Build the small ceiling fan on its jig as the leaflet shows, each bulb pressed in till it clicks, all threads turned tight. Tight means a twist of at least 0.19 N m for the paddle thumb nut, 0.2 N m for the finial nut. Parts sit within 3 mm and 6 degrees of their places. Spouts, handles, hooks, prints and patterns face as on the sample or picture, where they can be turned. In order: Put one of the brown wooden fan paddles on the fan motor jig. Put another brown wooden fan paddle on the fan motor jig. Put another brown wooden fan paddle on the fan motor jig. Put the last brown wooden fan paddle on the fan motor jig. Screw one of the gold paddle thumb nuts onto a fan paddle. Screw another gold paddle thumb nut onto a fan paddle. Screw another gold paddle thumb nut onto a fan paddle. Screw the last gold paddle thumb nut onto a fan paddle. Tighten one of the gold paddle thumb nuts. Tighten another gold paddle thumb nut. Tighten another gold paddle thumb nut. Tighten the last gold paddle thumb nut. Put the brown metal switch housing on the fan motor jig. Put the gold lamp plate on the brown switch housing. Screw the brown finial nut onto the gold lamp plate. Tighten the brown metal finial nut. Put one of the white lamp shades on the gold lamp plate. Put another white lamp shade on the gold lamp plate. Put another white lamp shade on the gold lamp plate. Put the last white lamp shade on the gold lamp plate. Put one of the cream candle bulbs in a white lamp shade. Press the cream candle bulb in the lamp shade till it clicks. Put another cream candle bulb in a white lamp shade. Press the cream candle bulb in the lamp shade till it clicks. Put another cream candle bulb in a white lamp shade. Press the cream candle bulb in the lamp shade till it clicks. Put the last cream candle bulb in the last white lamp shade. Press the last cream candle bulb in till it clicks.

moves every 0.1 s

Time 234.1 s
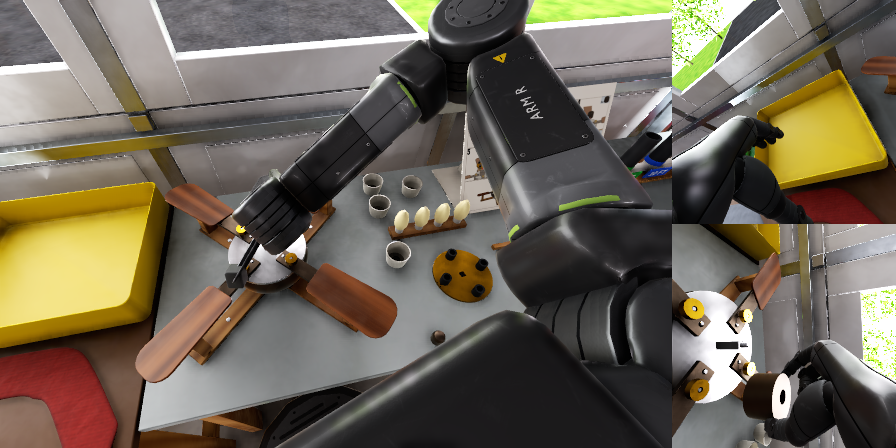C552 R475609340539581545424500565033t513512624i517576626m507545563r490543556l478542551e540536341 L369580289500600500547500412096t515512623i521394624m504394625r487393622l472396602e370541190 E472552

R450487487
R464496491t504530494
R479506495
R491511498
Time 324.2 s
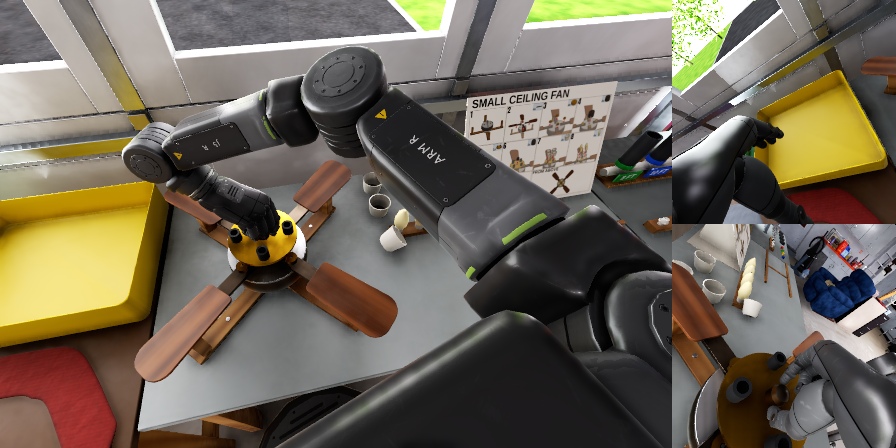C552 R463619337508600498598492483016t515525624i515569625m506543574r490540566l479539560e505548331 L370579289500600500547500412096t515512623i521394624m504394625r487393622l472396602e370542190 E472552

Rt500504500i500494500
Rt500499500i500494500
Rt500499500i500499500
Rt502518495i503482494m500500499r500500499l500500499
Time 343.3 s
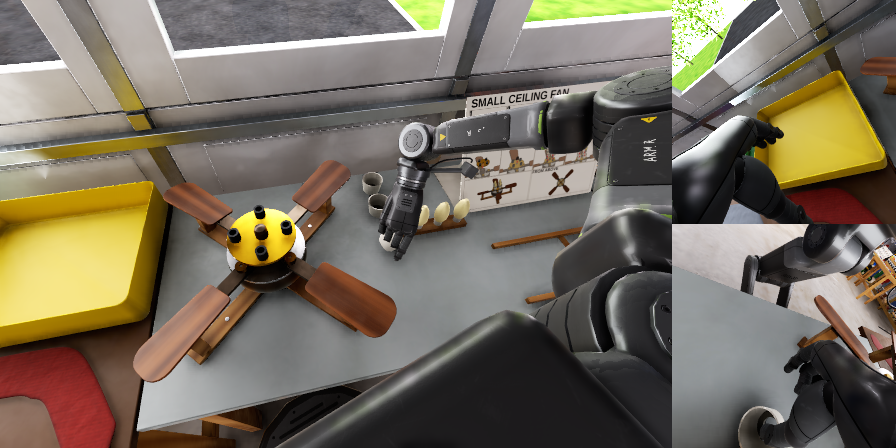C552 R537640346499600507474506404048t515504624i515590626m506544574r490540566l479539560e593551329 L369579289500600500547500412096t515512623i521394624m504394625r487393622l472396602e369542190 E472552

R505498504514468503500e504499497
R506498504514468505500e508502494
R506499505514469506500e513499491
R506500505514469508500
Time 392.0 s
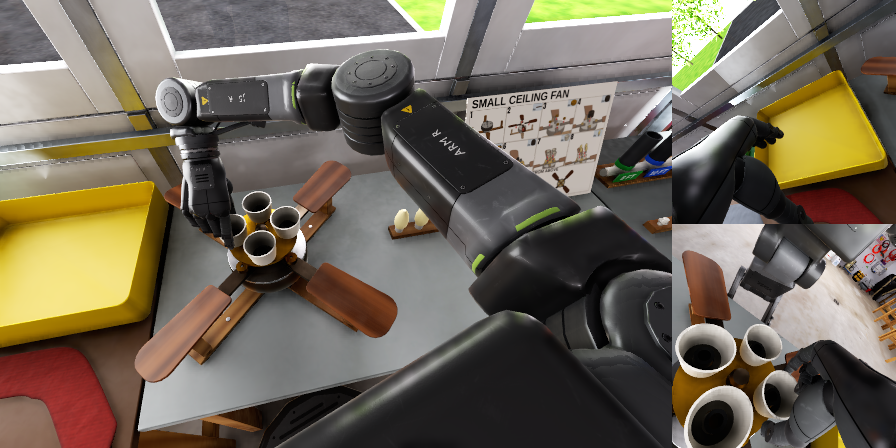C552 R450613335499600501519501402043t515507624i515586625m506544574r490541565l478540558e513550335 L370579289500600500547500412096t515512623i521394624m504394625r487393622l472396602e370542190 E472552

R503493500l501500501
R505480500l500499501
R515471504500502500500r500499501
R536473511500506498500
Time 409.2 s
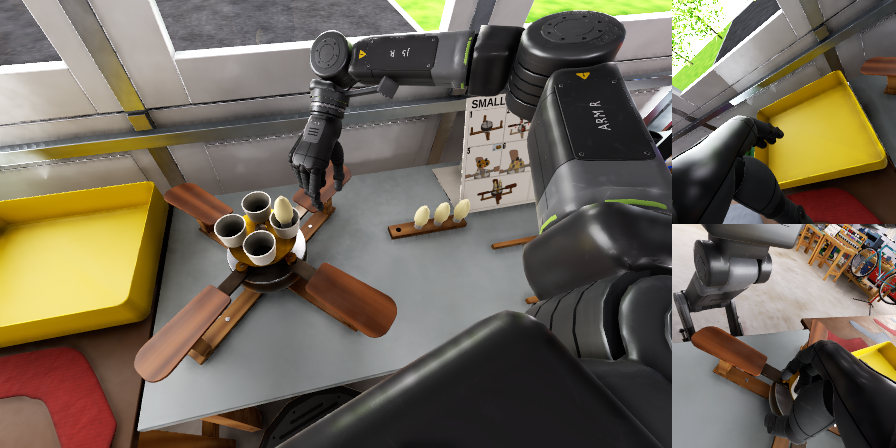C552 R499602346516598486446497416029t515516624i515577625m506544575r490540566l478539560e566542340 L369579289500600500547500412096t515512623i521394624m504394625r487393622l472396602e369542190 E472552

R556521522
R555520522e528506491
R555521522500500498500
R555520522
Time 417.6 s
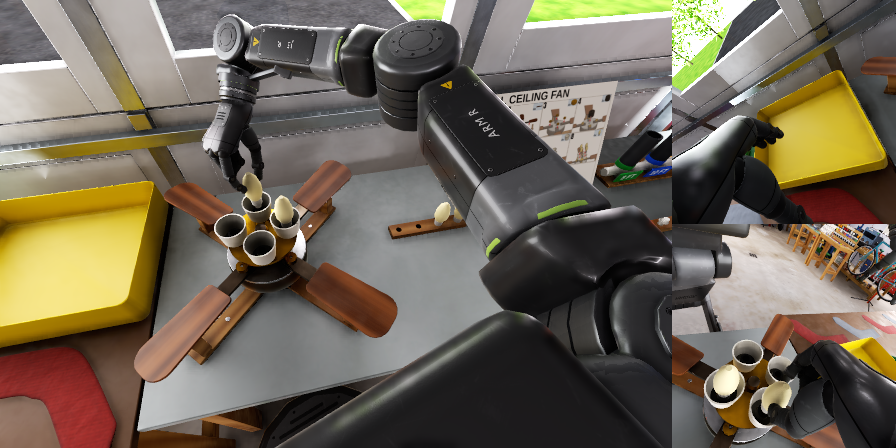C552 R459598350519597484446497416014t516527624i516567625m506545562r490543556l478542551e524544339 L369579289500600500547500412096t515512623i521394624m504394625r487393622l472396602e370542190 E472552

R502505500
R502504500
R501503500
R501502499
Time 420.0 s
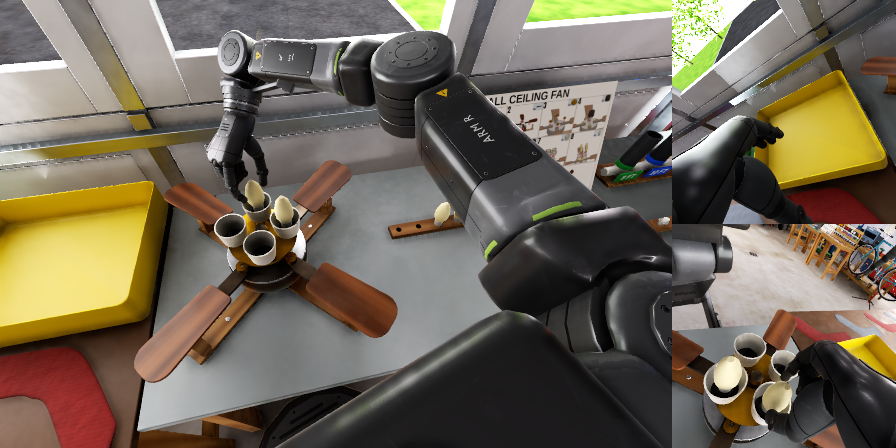C552 R459603350519597484446497416025t516519624i516575625m506543569r490541560l479539554e524547339 L369579289500600500547500412096t515512623i521394624m504394625r487393622l472396602e370542190 E472552

R501497500m500500505r500499505l501500503
R501494500l501500502
R504493499r500500502l501500502
R508494497r500500502l500500502
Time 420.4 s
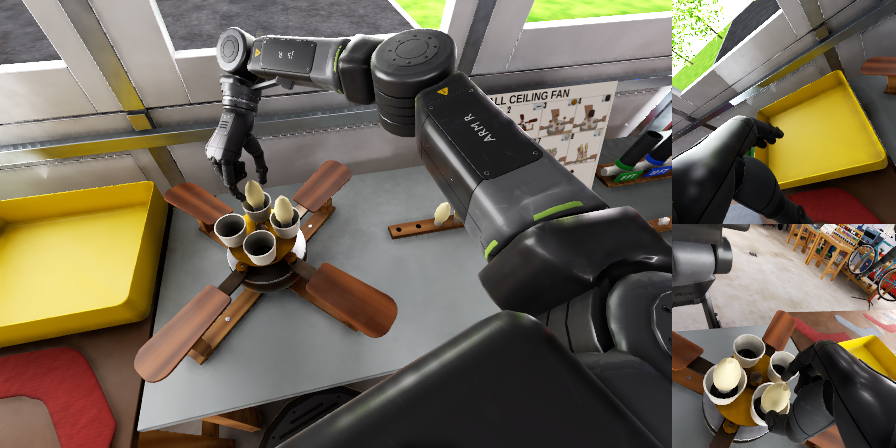C552 R460602350519597484446497416026t515519624i515575625m506543573r490540565l479539558e525546339 L369579289500600500547500412096t515512623i521394624m504394625r487393622l472396602e370542190 E472552

R513496495m500500501
R516498493l500500501
R516501494
R512504495
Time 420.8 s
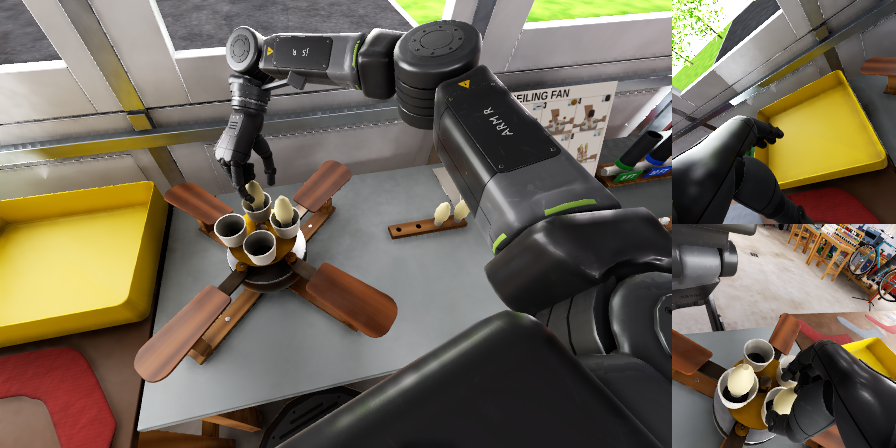C552 R465601348519597485446497416026t515519624i515575625m506543574r490540566l479539559e532545341 L369579289500600500547500412096t515512623i521394624m504394625r487393622l472396602e369542190 E472552

R507504497
R504502498499500500500
hold
hold
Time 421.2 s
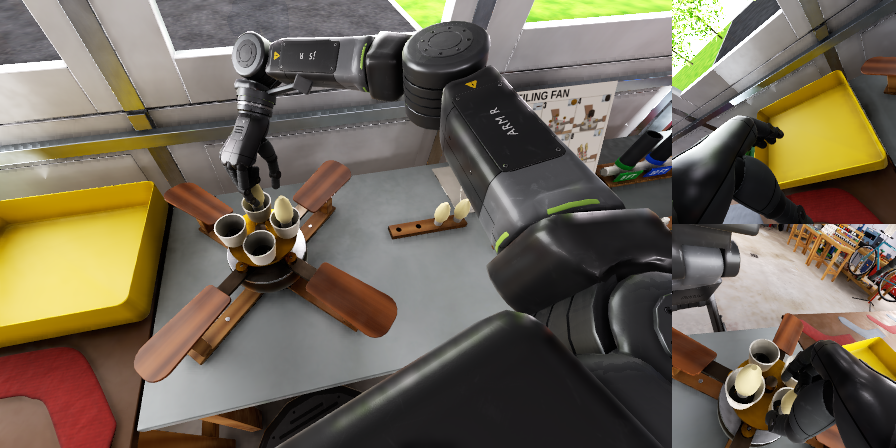C552 R466603348519597484446496416026t515519624i515575625m506543574r490540566l479539559e533545341 L369579289500600500547500412096t515512623i521394624m504394625r487393622l472396602e370542190 E472552

hold
R501501500
R501503500
R501505499
R502506499
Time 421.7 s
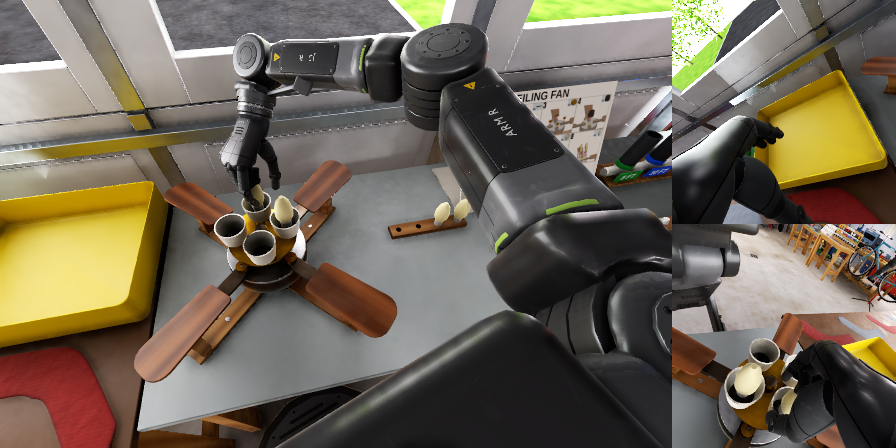C552 R466603348518597484446496416025t515519624i515575625m506543574r490540566l479539559e533546342 L369579289500600500547500412096t515512623i521394624m504394625r487393622l472396602e369542190 E472552

R502508500
R502509500m500501501
R502511500
R502513500m500501502
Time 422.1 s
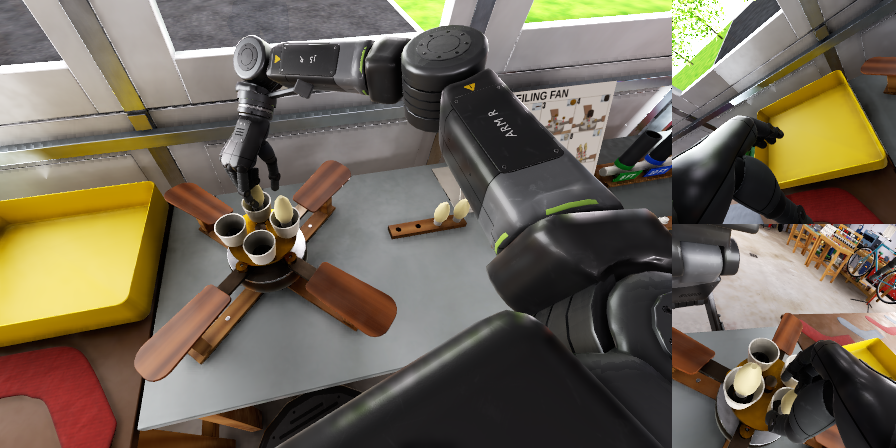C552 R465604348517597484446496416026t515519624i515575625m506543572r490540564l479539559e533546342 L369579289500600500547500412096t515512623i521394624m504394625r487393622l472396602e369542191 E472552

R503515501m500501503r500500503
R503517501
R504519501m499501504
R503521501m499501505r500500504
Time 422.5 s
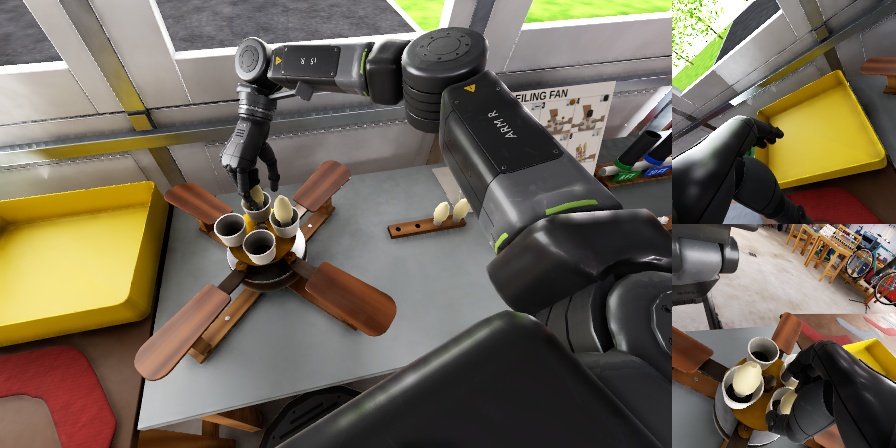C552 R465605348515598485446495416025t515519624i515575625m507543571r490540563l479539559e533547343 L369579290500600500547500412096t515512623i521394624m504394625r487393622l472396602e369542191 E472552

R500500502500500499500
Rm499502506r500500505
Rm499502506r500499505
Rr500500501
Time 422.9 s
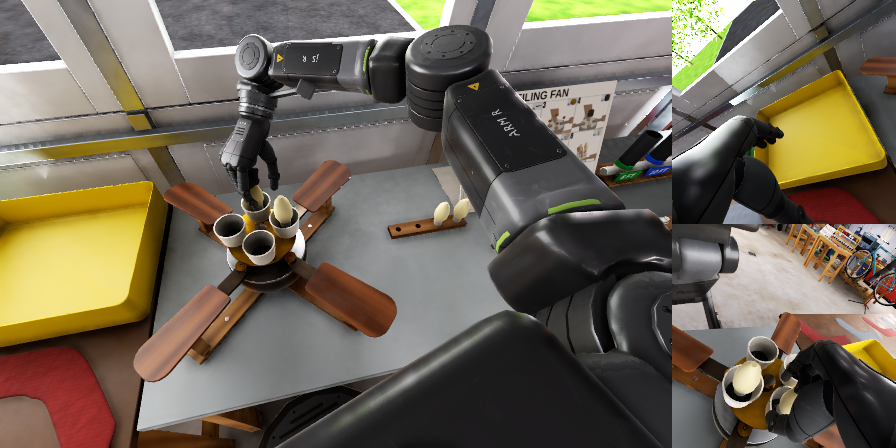C552 R465604348515598485446495416026t515519624i515575625m506544574r490540567l479539559e534546342 L369579289500600500547500412096t515512623i521394624m504394625r487393622l472396602e369542190 E472552

R500502500499500499500m500501504
Rm500501503r500500499
R500501500r500500499
R500497500m500501502r500500499
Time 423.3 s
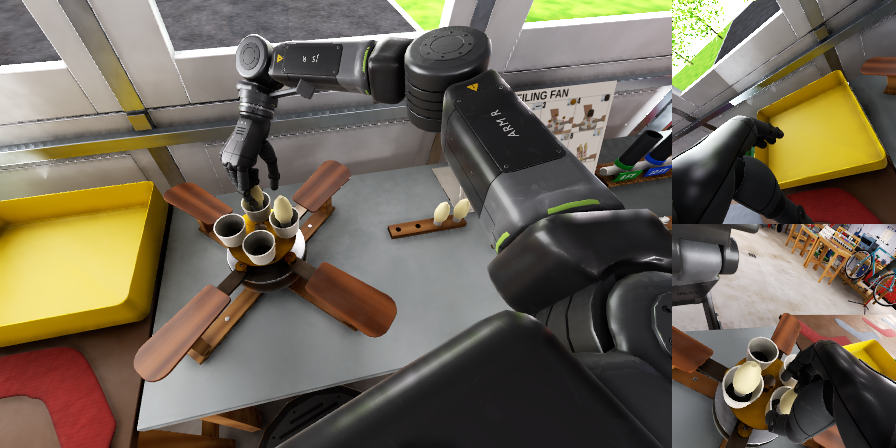C552 R465604348515598484446495416026t515519624i515575625m506543575r490540567l479539559e534546342 L369579289500600500547500412096t515512623i521394624m504394625r487393622l472396602e369542190 E472552

R500493500r500500499
R499490500m501501501
R500491499
Rm500500498
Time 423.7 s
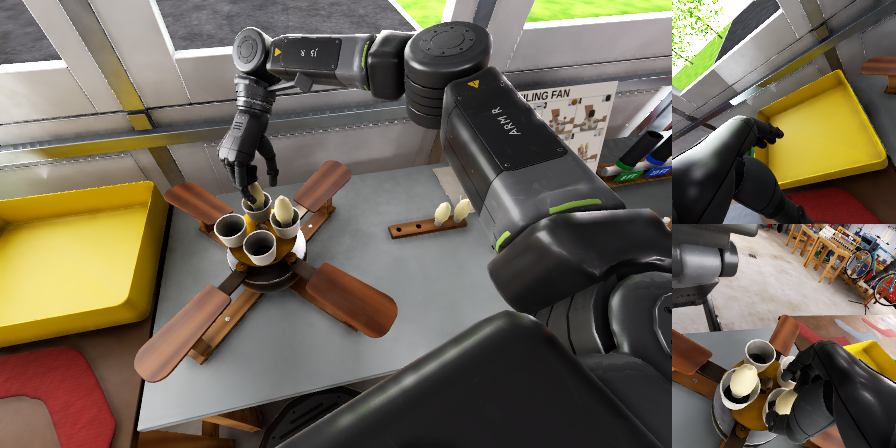C552 R465601348515598484446495416026t515519624i515575625m506544577r490540566l479539559e534545341 L369579289500600500547500412096t515512623i521394624m504394625r487393622l472396602e370542190 E472552

hold
R502499500
hold
R501497500t500497500i500503500
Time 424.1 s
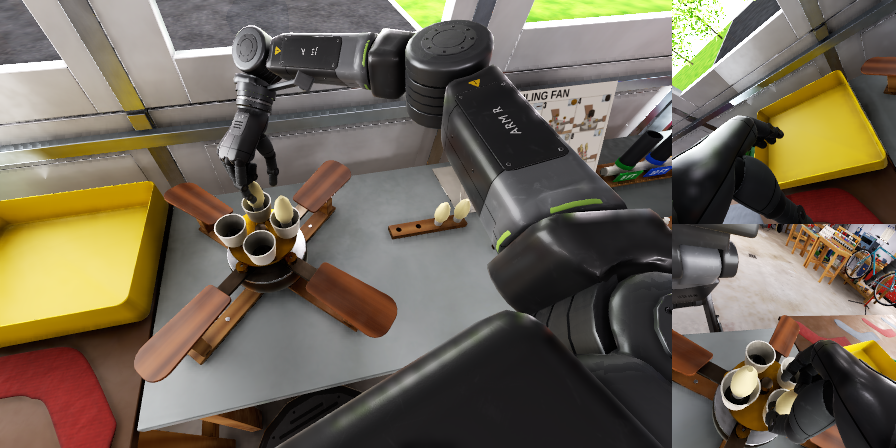C552 R465601348515598484446495416026t515519624i515575625m506544575r490540566l479539559e534545342 L369579289500600500547500412096t515512623i521394624m504394625r487393622l472396602e369542190 E472552

R501484499
R504469500
R519463503
R537469507
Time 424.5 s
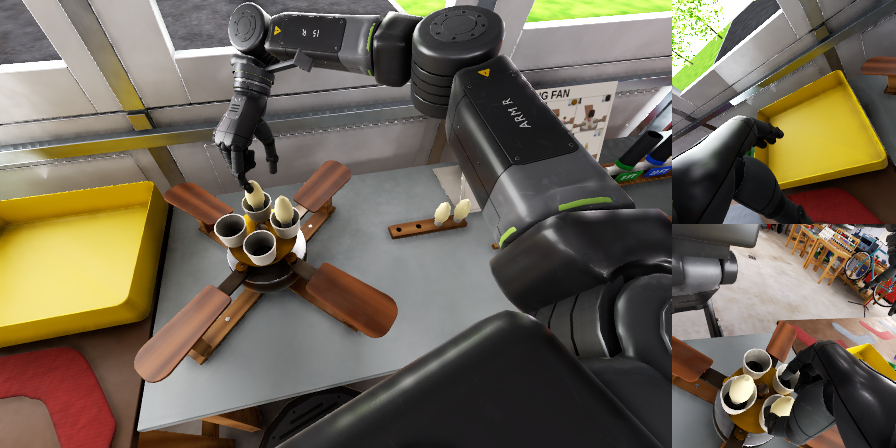C552 R467592348516598484446495416030t515516624i515578625m506544575r490540566l479539559e537540341 L369579289500600500547500412096t515512623i521394624m504394625r487393622l472396602e370542190 E472552

R553488511500499499500
R560507513501497499500
R563522514500497499500
R562526514500497499500
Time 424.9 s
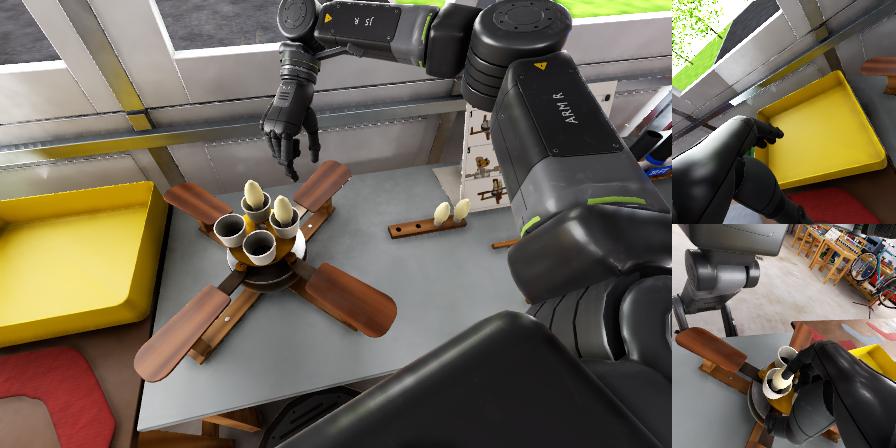C552 R488592353516598486448496415030t515516624i515578625m506544575r490540566l479539559e554540342 L369579289500600500547500412096t515512623i521394624m504394625r487393622l472396602e369542190 E472552

R561528513500497499500e538509496
R561528512501496499500
R560528512501497499500
R560528512501497498500
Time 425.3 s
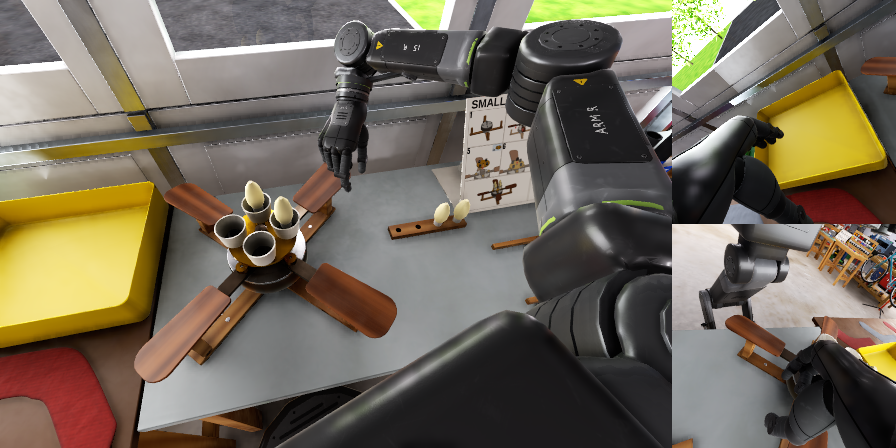C552 R512604359518597487452497413030t515516624i515578625m506544575r490540566l479539559e569544340 L369580289500600500547500412096t515512623i521394624m504394625r487393622l472396602e369542190 E472552

R560527513501497498500
R560527513501497499500
R561528513500497499500
R560528512500497499500
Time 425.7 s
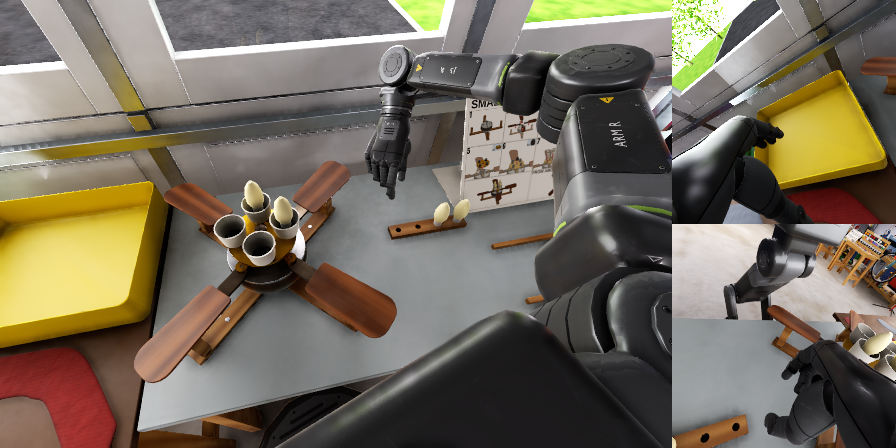C552 R535615364520597488455498411030t515516624i515578625m506544575r490540566l479539559e579549336 L369579289500600500547500412096t515512623i521394624m504394625r487393622l472396602e369542190 E472552

R559527512501497499500
R556525512501497499500
R550522511501497499500
R542519509e503505498
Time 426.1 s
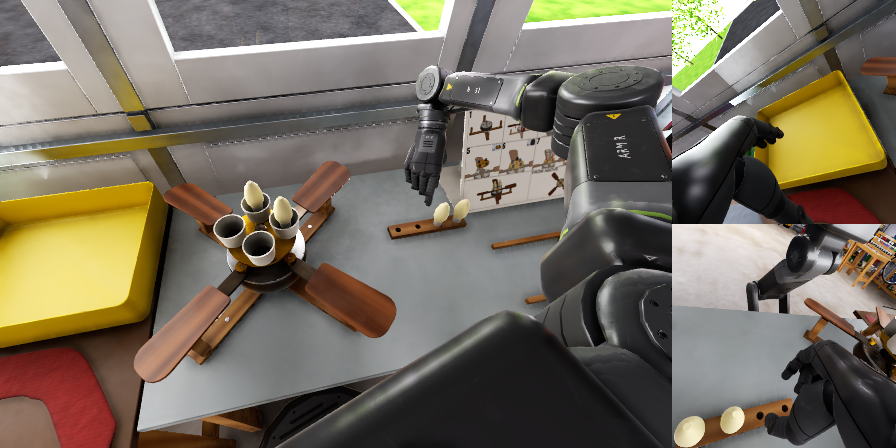C552 R557625369521597489458499409030t515516624i515578625m506544575r490540566l479539559e584554334 L369579289500600500547500412096t515512623i521394624m504394625r487393622l472396602e369542190 E472552

R532515507501499499500
R523510505
R513505502
hold
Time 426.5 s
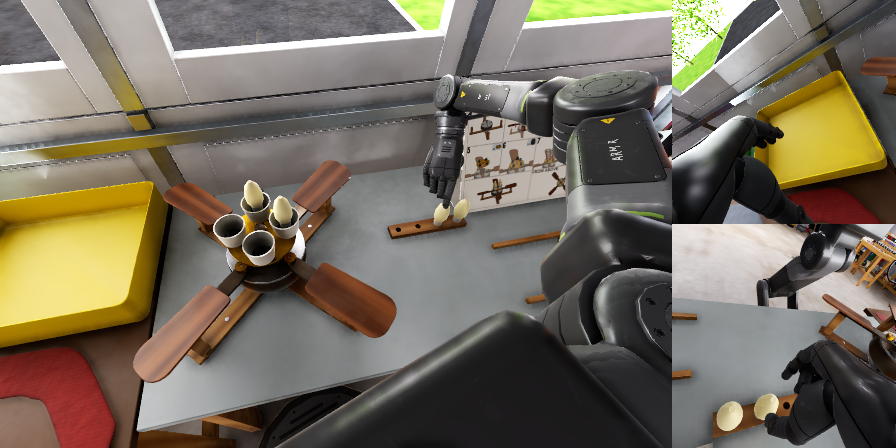C552 R568630371522597490459500409030t515516624i515578625m506544575r490540566l479539559e584555334 L369579289500600500547500412096t515512623i521394624m504394625r487393622l472396602e369542190 E472552

hold
hold
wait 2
R499499499
R498499499
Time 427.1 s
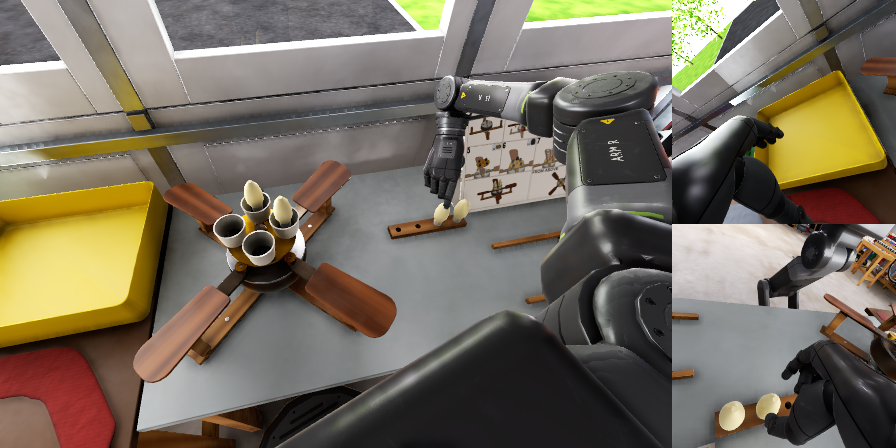C552 R568630371522597490459500409030t515516624i515578625m506544575r490540566l479539559e584555334 L369579289500600500547500412096t515512623i521394624m504394625r487393622l472396602e369542190 E472552

hold
hold
hold
R500508499
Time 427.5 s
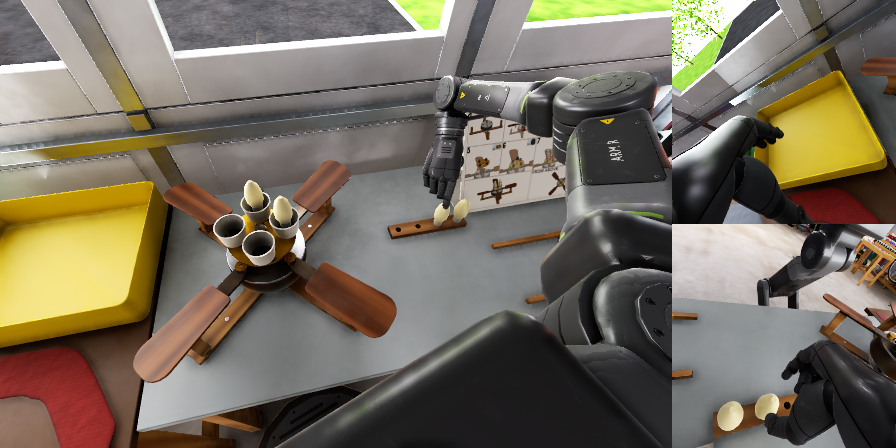C552 R567630371522597490459500409030t515516624i515578625m506544575r490540566l479539559e584555334 L369579289500600500547500412096t515512623i521394624m504394625r487393622l472396602e369542190 E472552

R500518499
R500524499499500500500
R500523499
R500518499
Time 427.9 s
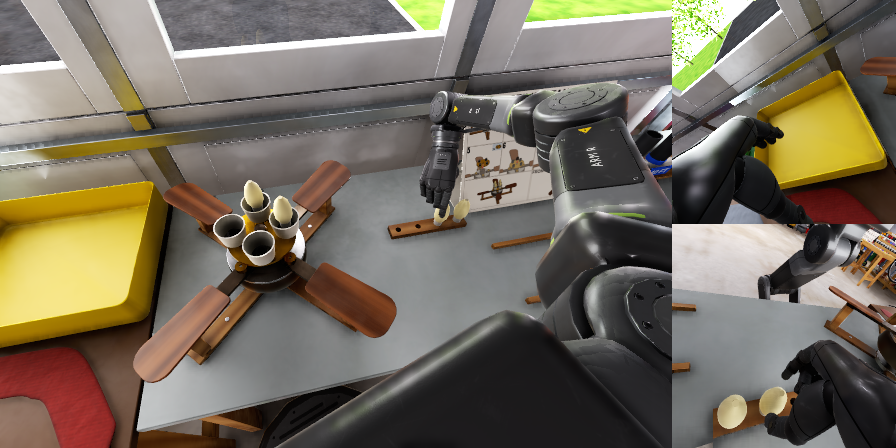C552 R567639371522597489459499409030t515516624i515578625m506544575r490540566l479539559e581559335 L369579289500600500547500412096t515512623i521394624m504394625r487393622l472396602e369542190 E472552

R500513499
R500507499
hold
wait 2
Rt500506500i500495500
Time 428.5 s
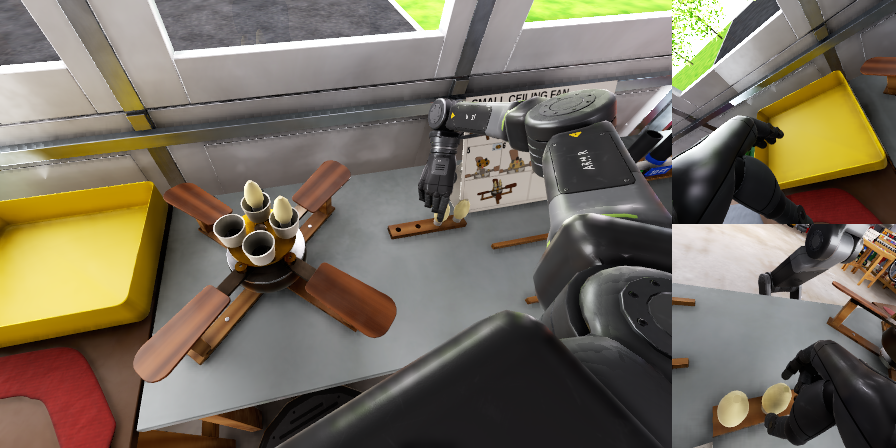C552 R567642371522597490459499409030t515516624i515578625m506544575r490540566l479539559e580562335 L369579289500600500547500412096t515512623i521394624m504394625r487393622l472396602e369542190 E472552

Rt500512500i500489500
Rt500512500i500488500
Rt500503500i500497500m500500499r500500499
Rt501509498i501491498m500500497r500500498l500501498
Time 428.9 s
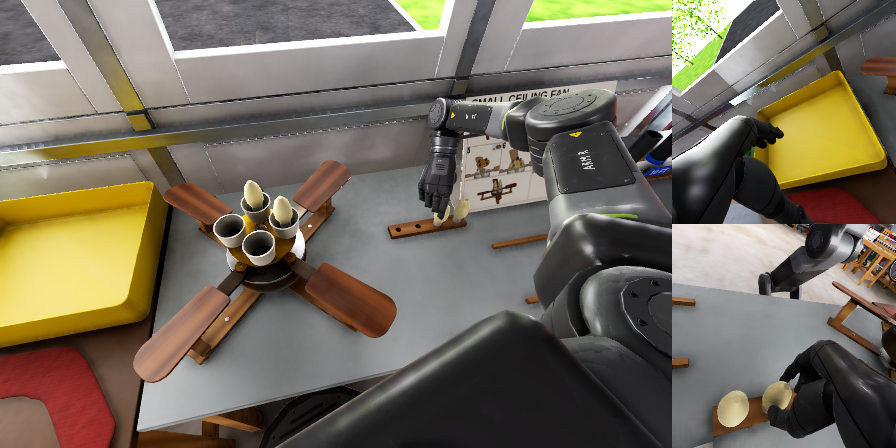C552 R567642371522597490459499409017t515525624i515570625m506544574r490540566l479539559e580562335 L369579289500600500547500412096t515512623i521394624m504394625r487393622l472396602e369542190 E472552

Rt502517495i503483495r500500497l501500497
Rt502521494i503480494m500500497r500500497l501501497
Rm500500497r500500497l501501498
R500492500t502521494i503479493m500500497r500500497l501500498
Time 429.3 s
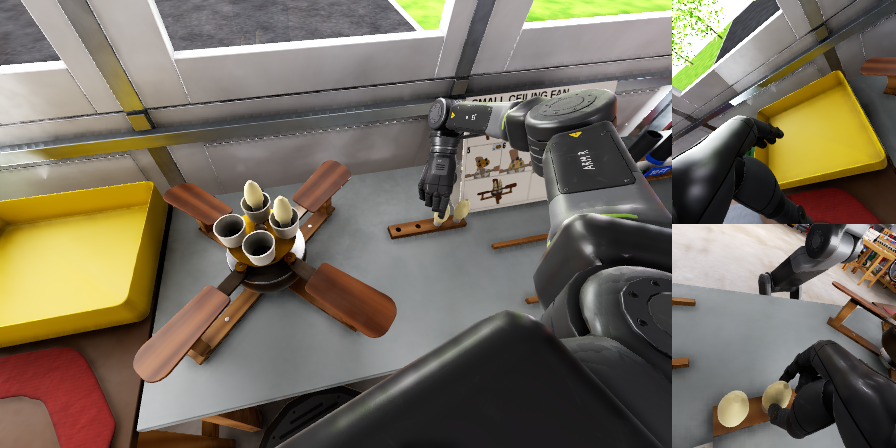C552 R567642371522597490459499409014t515527624i516568625m506544570r490540562l479540556e580562335 L369579289500600500547500412096t515512623i521394624m504394625r487393622l472396602e369542190 E472552

R500480500m500500497r500500497l500500498
R495464497m500500497r500500497l500500498
R486451493
R473447487500502500500m500500497r500501497l500501498
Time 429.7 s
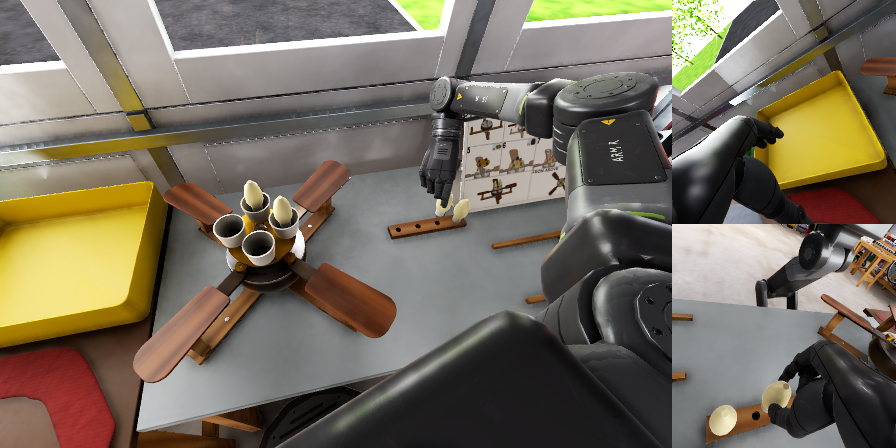C552 R564627370522597490459500409014t515527624i517568625m506544567r490540559l479540554e584555333 L369579289500600500547500412096t515512623i521394624m504394625r487393622l472396602e369542190 E472552

R460452481500503500500
R449461476500505500500m500500497l500501498
R443468474500506500500m500501498r499501499e498485501 Le500500499
R441472474499506500500
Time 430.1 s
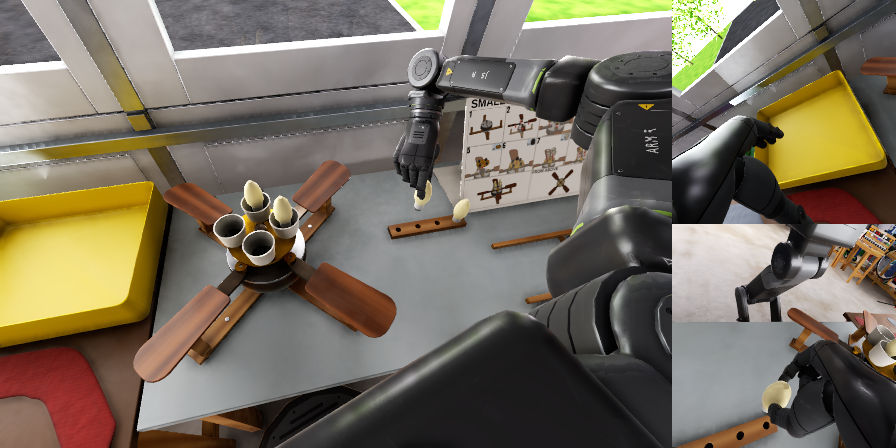C552 R544613361522597489453500412014t515527624i517568625m506545563r490541557l478541552e587548332 L369579289500600500547500412096t515512623i521394624m504394625r487393622l472396602e369542190 E472552

R441475473499506500500
R440476473499506501500t503521493m500500499r500501499
R440476473500506501500
R440475473500506501500e478488509
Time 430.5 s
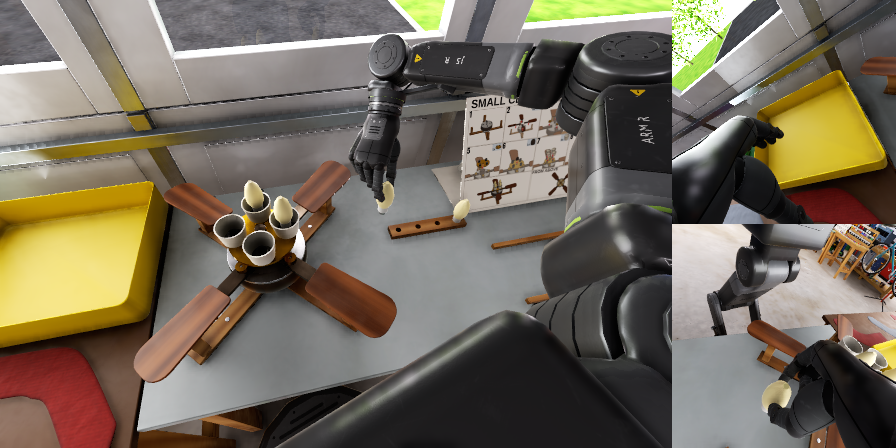C552 R521603350521597487447500415014t516527624i517568625m506545563r490542556l478541551e582544335 L369579289500600500547500412096t515512623i521394624m504394625r487393622l472396602e369542190 E472552

R440475473500506500500e475486509
R440475472500506500500e472486509
R440476473500506501500e469488509
R440476473500506501500e466487508
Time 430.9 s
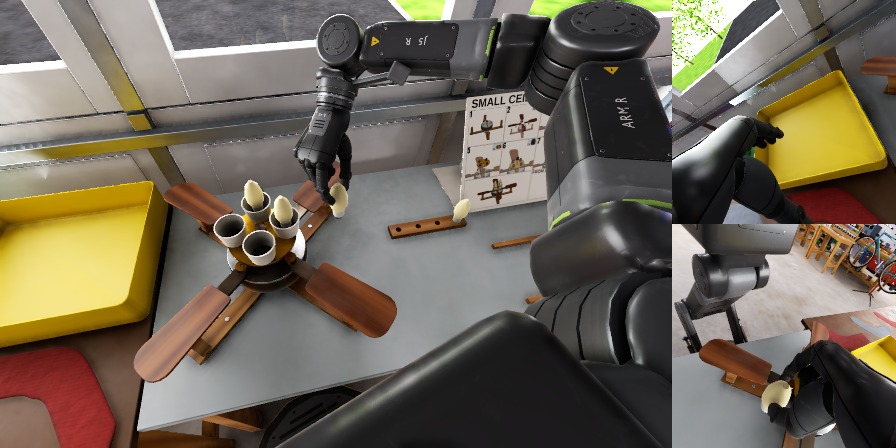C552 R497594340520597486440500420014t516527624i517568625m506545562r490542556l478541551e571539338 L369579289500600500547500412096t515512623i521394624m504394625r487393622l472396602e369542190 E472552

R441476473500507501500e462485507
R441477473500506500500
R442481473500505500500
R447490475500504501500
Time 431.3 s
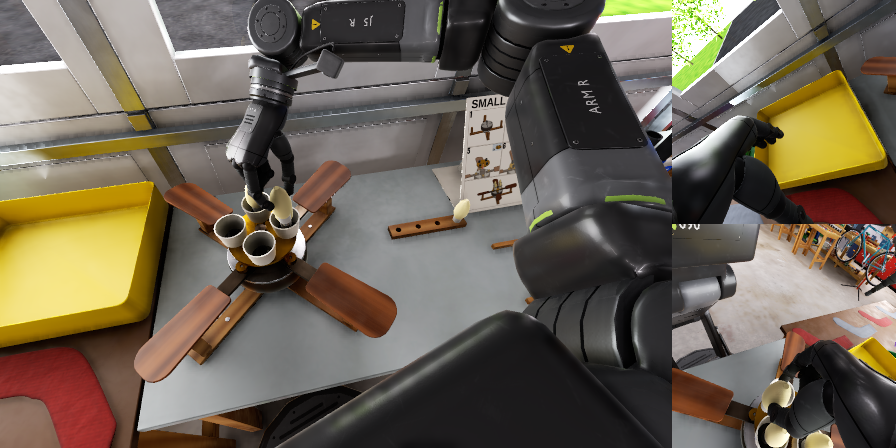C552 R474586329519597484435501424014t516527624i517568625m506545562r490542556l478541551e555533341 L369579289500600500547500412096t515512623i521394624m504394625r487393622l472396602e369542190 E472552

R457503479500503501500
R473514487
R488521494
R499518499
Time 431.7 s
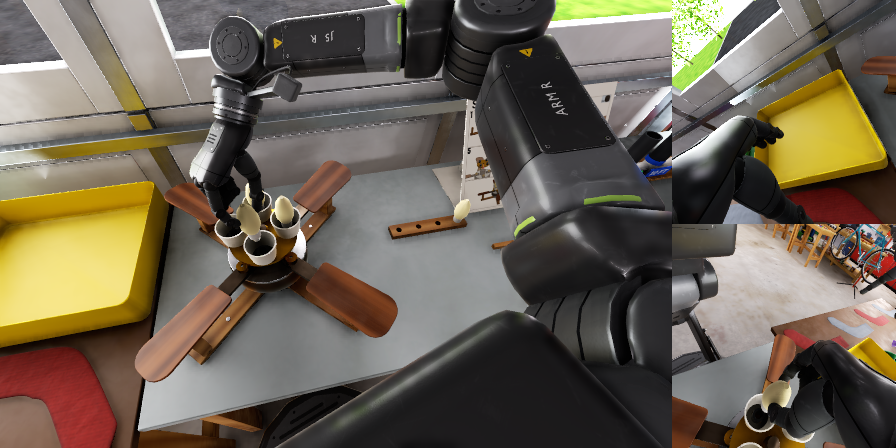C552 R464592324519597484433500426014t516527624i517568625m506545562r490542556l478541551e544535341 L369579289500600500547500412096t515512623i521394624m504394625r487393622l472396602e370542190 E472552

hold
hold
hold
hold
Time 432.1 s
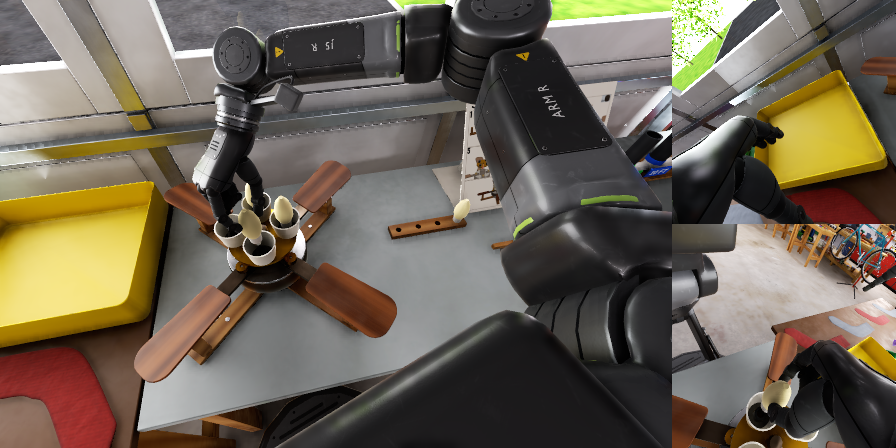C552 R464593324518597484433500426014t516527624i517568625m506545562r490542556l478541551e544536342 L369579289500600500547500412096t515512623i521394624m504394625r487393622l472396602e369542190 E472552

hold
R502500500
R503500500
hold
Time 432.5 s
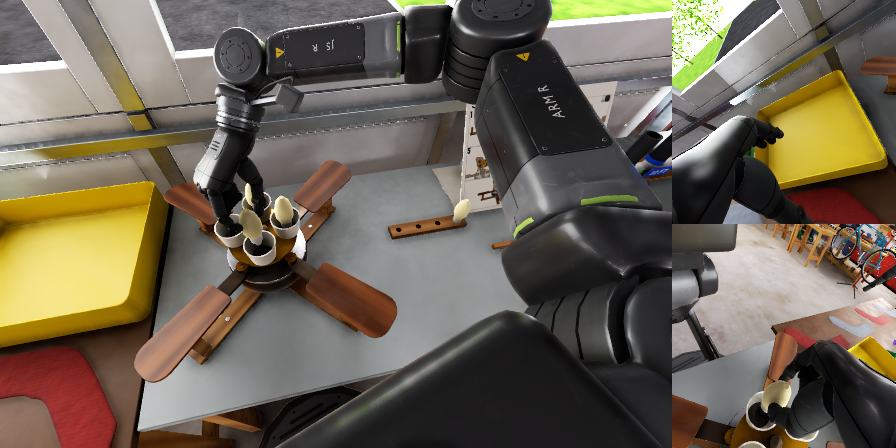C552 R464593324518597484433500426014t516527624i517568625m506545562r490542556l478541551e544536342 L369579289500600500547500412096t515512623i521394624m504394625r487393622l472396602e369542190 E472552

R503499500
hold
hold
hold
R501500500
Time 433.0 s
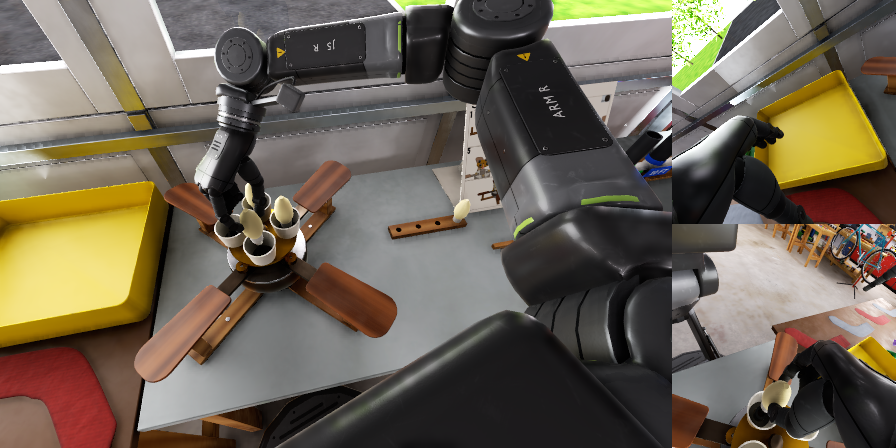C552 R464593325518597484433500426014t516527624i517568625m506545562r490542556l478541551e545536342 L369579289500600500547500412096t515512623i521394624m504394625r487393622l472396602e369542190 E472552

R502502500
R502504500500500501500
R502505500
R501505500
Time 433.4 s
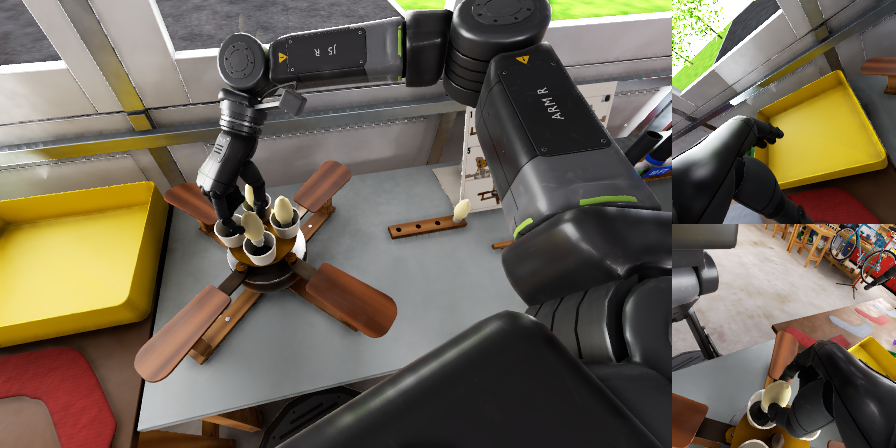C552 R464595325518597484433500426014t516527624i517568625m506545562r490542556l478541551e545537342 L369579289500600500547500412096t515512623i521394624m504394625r487393622l472396602e369542190 E472552

R501504500499500501500
R502504500
R502504500
R502505500500500501500
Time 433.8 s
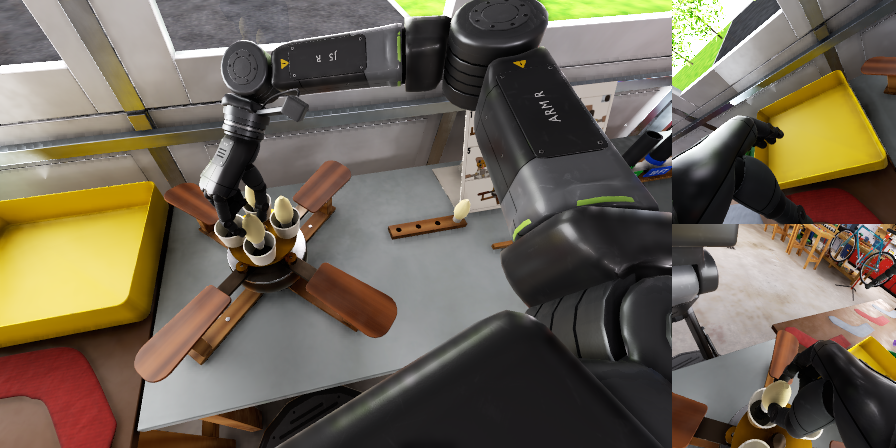C552 R464597325517597483433498426014t516527624i517568625m506545562r490542556l478541551e545539342 L369579289500600500547500412096t515512623i521394624m504394625r487393622l472396602e369542190 E472552

R502505500
R502505500500500501500t503521493i501479493r500501499
R502505500
R502504500
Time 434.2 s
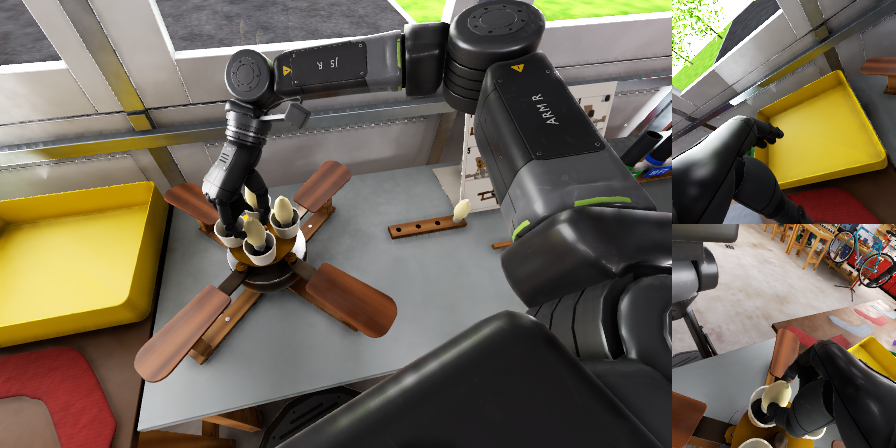C552 R465600325516597483433498426014t518527624i515568625m506545562r490543556l478541551e545540342 L369579289500600500547500412096t515512623i521394624m504394625r487393622l472396602e369542190 E472552

R502503500
R501502500
R501502500
R501502500
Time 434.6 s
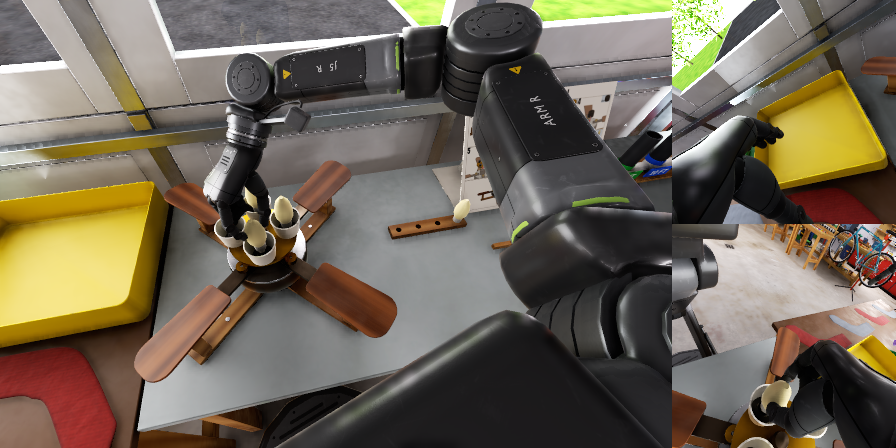C552 R464601325516597483433498426014t518527624i515568625m506545562r490543556l478541551e545541342 L369579289500600500547500412096t515512623i521394624m504394625r487393622l472396602e369542190 E472552

R502503500t500521494
R502503499
R502504499
R501503500
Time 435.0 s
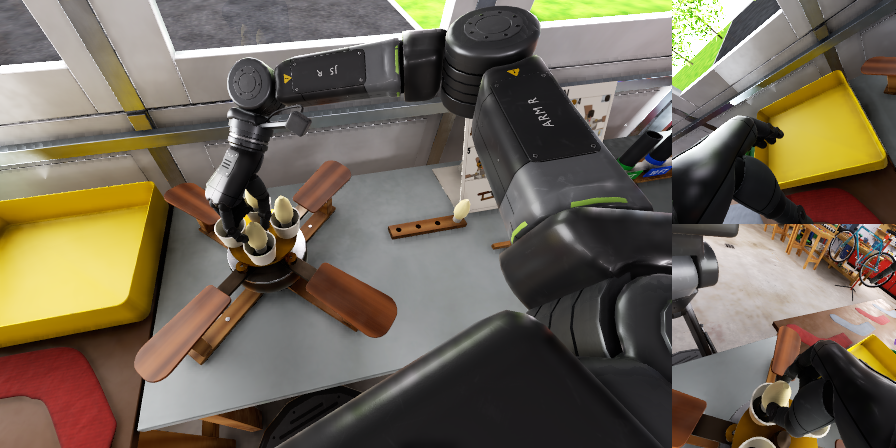C552 R465603325516597483433498426014t518527624i515568625m506545562r490543556l478541551e545542342 L369579289500600500547500412096t515512623i521394624m504394625r487393622l472396602e369542190 E472552

R501503500
Rt499521493
R502501499
hold
R501499500
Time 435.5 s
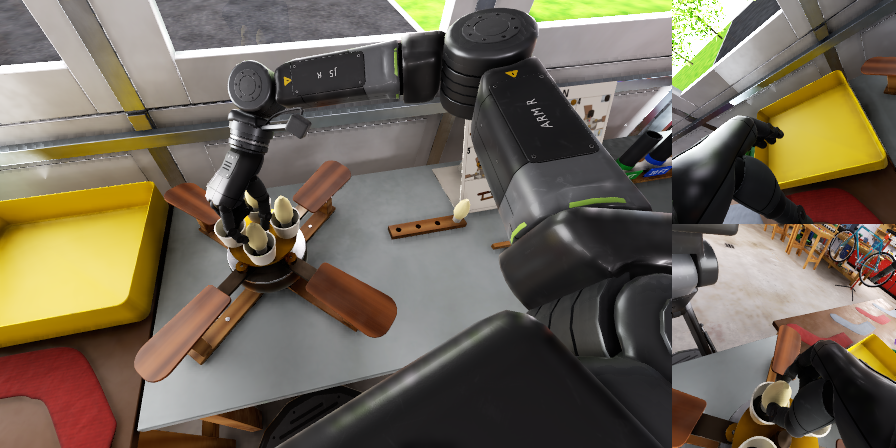C552 R464603325516597483433498426014t517527624i515568625m506545562r490543556l478541551e545542343 L369579289500600500547500412096t515512623i521394624m504394625r487393622l472396602e369542190 E472552

R501499500
hold
hold
Rt498521493i504479493
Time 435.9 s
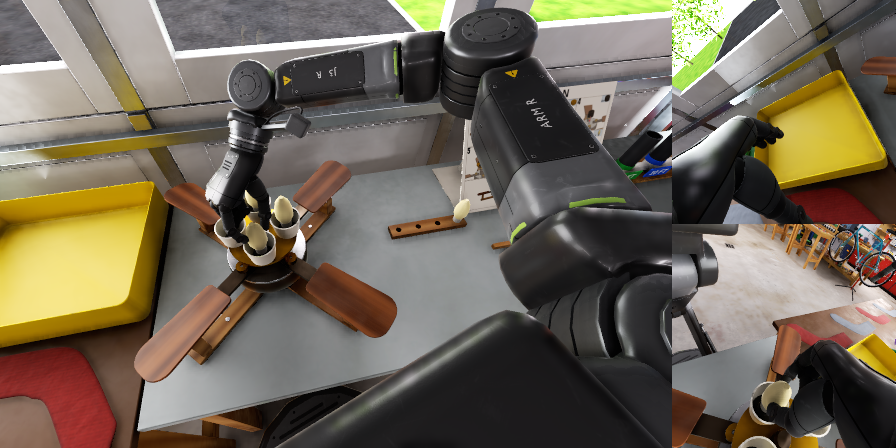C552 R464603325516597483433498426014t517527624i515568625m506545562r490543556l478541551e545542342 L369579289500600500547500412096t515512623i521394624m504394625r487393622l472396602e369542190 E472552

hold
Rt498520494i503480494
Rt500510498i501490498
R502499499t501500500i499500500
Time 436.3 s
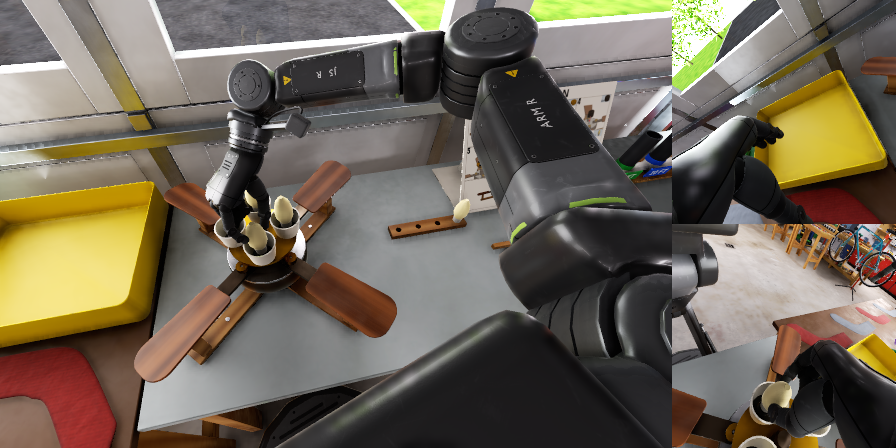C552 R464603325516597483433498426015t515527624i515568625m506545562r490543556l478541551e545542343 L369579289500600500547500412096t515512623i521394624m504394625r487393622l472396602e369542190 E472552

Rt502499500i500501500
Rt501499500i500502500
Rt501498500i500502500
Rt500497500i500503500
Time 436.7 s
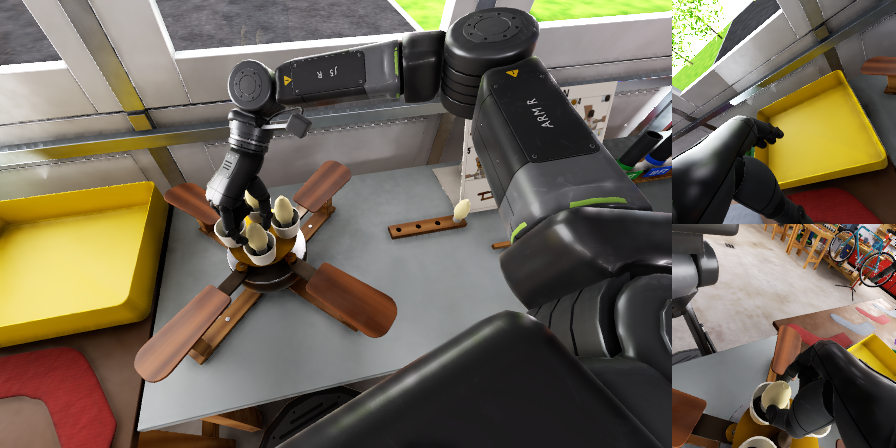C552 R465603325516597483433498426019t517524624i515571625m506545562r490543556l478541551e545542342 L369579289500600500547500412096t515512623i521394624m504394625r487393622l472396602e369542190 E472552

Rt499492500i500506500m500499505r500499502l500498502
Rt498494500i500504500m500498507r500498506l500498505
Rm500498508r500499505l501498505
Rm500500506r500499503l501500503
